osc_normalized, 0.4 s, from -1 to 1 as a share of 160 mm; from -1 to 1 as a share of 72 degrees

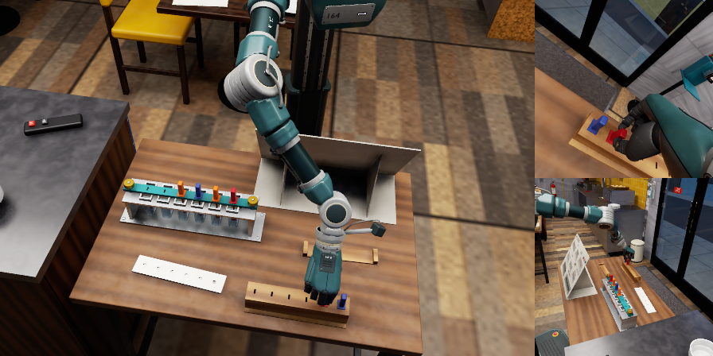R 688 -144 88, 0 0 -100, 95 -33 0, 5, tips 15 31 125, 16 59 126, 6 43 74, -10 40 66, -22 39 60. Base. Camera 1171 -408 1099, -64 14 -75, 18 98 4

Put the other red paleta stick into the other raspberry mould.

[0.001, -0.003, 0.189, 0.000, 0.000, 0.000, 1.00, 0.006, 0.055, -0.022, 0.007, -0.045, -0.025, 0.000, -0.001, -0.024, 0.001, 0.000, -0.022, 0.004, 0.005, -0.020, 0.000, 0.000, 0.000]
